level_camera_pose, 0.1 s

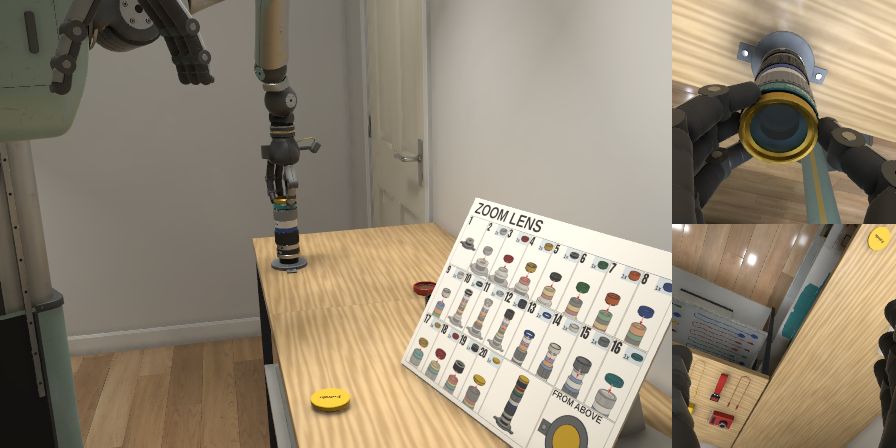R -215 15 752, 0 100 0, 77 0 64, 126, tips 0 -75 145, 23 74 147, 0 74 147, -23 74 147. L -137 341 1652, -1 100 0, 39 1 -92, 47, tips 0 30 144, 23 -24 145, 0 -35 147, -23 -27 146. Base. Camera 1363, -1 24 97, 100 5 0
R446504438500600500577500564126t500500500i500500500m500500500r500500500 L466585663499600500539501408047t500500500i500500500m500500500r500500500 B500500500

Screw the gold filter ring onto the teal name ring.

L466586663499600500539500408032t500480494i500507498m500516497r500510498
